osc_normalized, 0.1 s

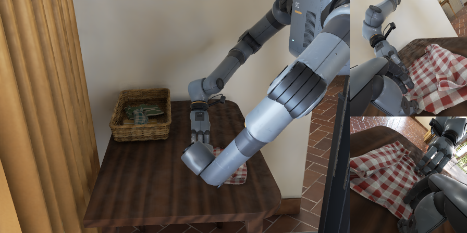R 423 -89 16, 1 1 -100, 12 99 1, 31, tips 17 23 123, 26 71 124, 6 71 124, -15 71 121. L 429 70 24, -7 -36 -93, 14 92 -37, 23, tips 17 -28 123, 25 -68 125, 6 -68 125, -14 -68 121. Base. Camera 538 1063 648, -1 -92 -40, -100 3 -4

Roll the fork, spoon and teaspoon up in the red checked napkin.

[0.000, 0.000, 0.000, 0.000, 0.000, 0.000, 0.33, 0.000, 0.000, 0.000, 0.000, 0.000, 0.000, 0.000, 0.000, 0.000, 0.000, 0.000, 0.000, 0.018, 0.017, 0.001, 0.000, 0.000, 0.000, 0.42, 0.005, 0.009, -0.001, 0.000, 0.000, 0.000, 0.000, 0.000, 0.000, 0.000, 0.000, 0.000, 0.000, 0.000, 0.000]
